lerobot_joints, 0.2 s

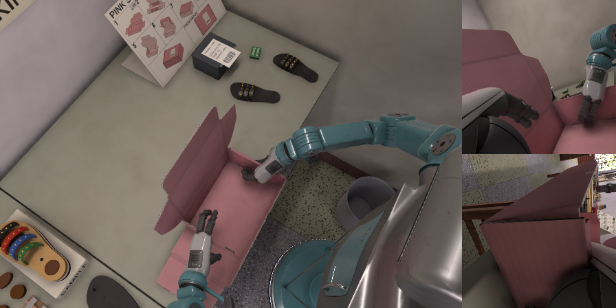R joints 24 36 -39 118 35 -56 -53, 475 -123 824, 63 -9 -77, 5 100 -8, 5, tips 16 37 124, 21 57 125, 4 58 125. L joints 17 28 -8 114 80 -66 -27, 442 119 915, 2 -56 -83, -57 67 -47, 96, tips 15 12 123, 22 -106 124, 4 -106 125. Torso joints 286. Base. Camera 318 219 1818, 22 -32 -92, -85 -53 -1
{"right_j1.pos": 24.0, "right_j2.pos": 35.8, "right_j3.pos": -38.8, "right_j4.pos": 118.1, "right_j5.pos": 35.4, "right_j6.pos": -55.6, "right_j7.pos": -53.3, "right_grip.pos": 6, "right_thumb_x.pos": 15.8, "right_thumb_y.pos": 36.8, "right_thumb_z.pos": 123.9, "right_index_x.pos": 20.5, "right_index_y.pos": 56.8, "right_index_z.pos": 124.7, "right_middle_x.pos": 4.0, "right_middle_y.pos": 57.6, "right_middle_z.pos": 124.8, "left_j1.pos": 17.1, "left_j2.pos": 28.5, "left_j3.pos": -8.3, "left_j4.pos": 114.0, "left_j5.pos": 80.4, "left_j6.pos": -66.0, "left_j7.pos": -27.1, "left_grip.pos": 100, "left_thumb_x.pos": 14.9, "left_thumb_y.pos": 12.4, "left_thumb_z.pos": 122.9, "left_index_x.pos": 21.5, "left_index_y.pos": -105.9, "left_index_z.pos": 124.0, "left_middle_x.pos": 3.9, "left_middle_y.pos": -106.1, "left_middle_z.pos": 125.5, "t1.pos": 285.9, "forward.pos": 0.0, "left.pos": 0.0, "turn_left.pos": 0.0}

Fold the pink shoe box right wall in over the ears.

{"right_j1.pos": 21.7, "right_j2.pos": 36.0, "right_j3.pos": -39.2, "right_j4.pos": 116.6, "right_j5.pos": 32.4, "right_j6.pos": -51.4, "right_j7.pos": -54.7, "right_grip.pos": 0, "right_thumb_x.pos": 15.9, "right_thumb_y.pos": 47.9, "right_thumb_z.pos": 120.1, "right_index_x.pos": 20.2, "right_index_y.pos": 51.6, "right_index_z.pos": 122.8, "right_middle_x.pos": 4.3, "right_middle_y.pos": 54.2, "right_middle_z.pos": 123.5, "left_j1.pos": 12.5, "left_j2.pos": 26.8, "left_j3.pos": -5.6, "left_j4.pos": 114.8, "left_j5.pos": 82.7, "left_j6.pos": -63.4, "left_j7.pos": -23.3, "left_grip.pos": 100, "left_thumb_x.pos": 15.0, "left_thumb_y.pos": 12.7, "left_thumb_z.pos": 122.9, "left_index_x.pos": 21.4, "left_index_y.pos": -106.0, "left_index_z.pos": 123.9, "left_middle_x.pos": 3.9, "left_middle_y.pos": -106.4, "left_middle_z.pos": 125.4, "t1.pos": 285.1, "forward.pos": 0.0, "left.pos": 0.0, "turn_left.pos": 0.0}
